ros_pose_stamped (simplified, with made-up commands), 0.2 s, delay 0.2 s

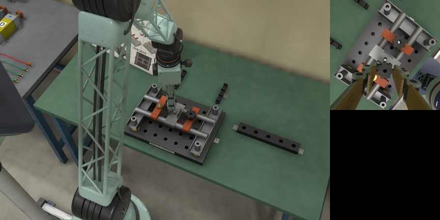R 531 -156 199, -1 -1 -100, -99 -16 1, 44. Base. Camera -335 -282 1368, 57 10 -82, 12 -99 -4
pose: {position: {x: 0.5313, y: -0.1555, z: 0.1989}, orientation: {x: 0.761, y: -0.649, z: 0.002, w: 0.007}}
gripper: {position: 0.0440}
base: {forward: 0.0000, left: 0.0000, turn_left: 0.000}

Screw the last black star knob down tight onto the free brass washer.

pose: {position: {x: 0.5473, y: -0.1223, z: 0.1928}, orientation: {x: 0.916, y: -0.401, z: 0.001, w: 0.001}}
gripper: {position: 0.0334}
base: {forward: 0.0000, left: 0.0001, turn_left: 0.000}
